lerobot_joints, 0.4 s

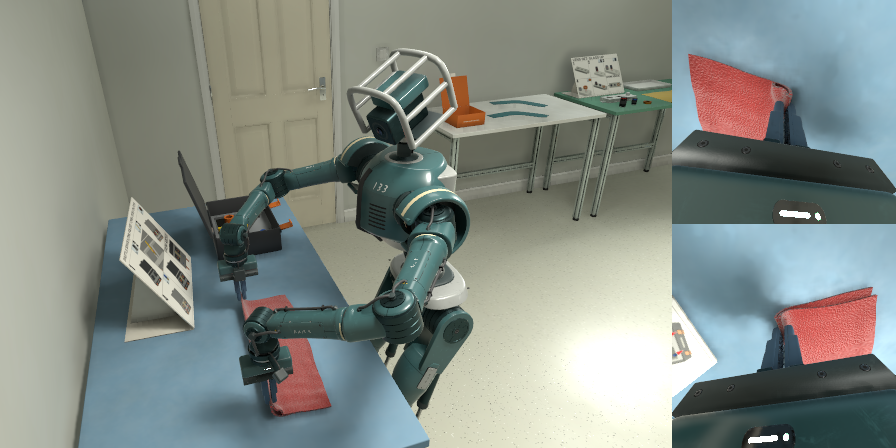R joints 73 31 -86 88 -104 84 -32, 490 -131 49, 0 1 -100, -100 1 0, 4. L joints 79 52 -96 89 84 -76 127, 491 301 50, -1 0 -100, 100 -2 -1, 4. Torso joints 417. Base. Camera 596 1190 945, -26 -85 -46, -95 31 -3
{"right_j1.pos": 72.7, "right_j2.pos": 31.4, "right_j3.pos": -86.2, "right_j4.pos": 88.3, "right_j5.pos": -104.1, "right_j6.pos": 84.0, "right_j7.pos": -32.3, "right_grip.pos": 4, "left_j1.pos": 79.5, "left_j2.pos": 52.5, "left_j3.pos": -95.6, "left_j4.pos": 89.0, "left_j5.pos": 84.0, "left_j6.pos": -76.4, "left_j7.pos": 126.7, "left_grip.pos": 4, "t1.pos": 417.1, "forward.pos": 0.0, "left.pos": 0.0, "turn_left.pos": 0.0}

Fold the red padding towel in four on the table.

{"right_j1.pos": 71.4, "right_j2.pos": 28.6, "right_j3.pos": -86.7, "right_j4.pos": 81.5, "right_j5.pos": -105.3, "right_j6.pos": 81.3, "right_j7.pos": -35.9, "right_grip.pos": 0, "left_j1.pos": 77.4, "left_j2.pos": 48.6, "left_j3.pos": -95.5, "left_j4.pos": 82.0, "left_j5.pos": 83.6, "left_j6.pos": -74.3, "left_j7.pos": 123.8, "left_grip.pos": 0, "t1.pos": 417.2, "forward.pos": 0.0, "left.pos": 0.0, "turn_left.pos": 0.0}
